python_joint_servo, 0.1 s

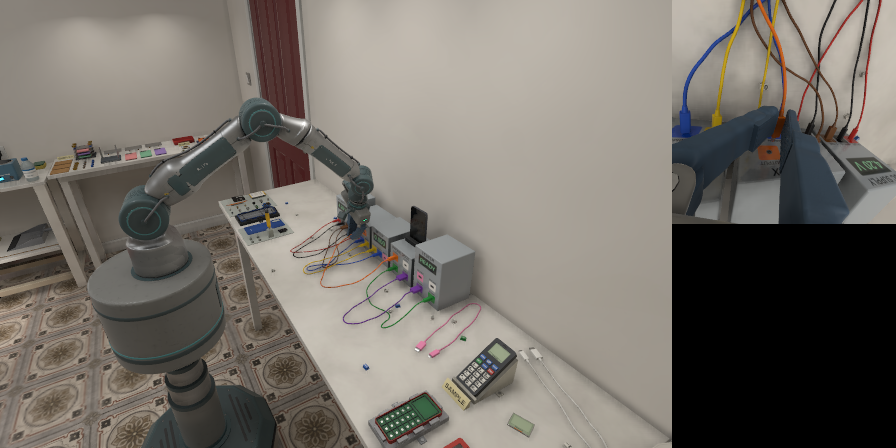R joints 11 53 81 23 51 -24, 671 -47 76, 2 31 -95, 5 95 31, 9. Torso joints 224. Base. Camera 39 -1110 776, 42 78 -47, 87 -49 -5
arm.servo_j([0.192, 0.917, 1.419, 0.407, 0.888, -0.411])
arm.gripper.move(0.009)
torso.move(0.224)
base.move(0.000, 0.000, 0.000)

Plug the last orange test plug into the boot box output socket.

arm.servo_j([0.192, 0.920, 1.410, 0.405, 0.893, -0.409])
arm.gripper.move(0.004)
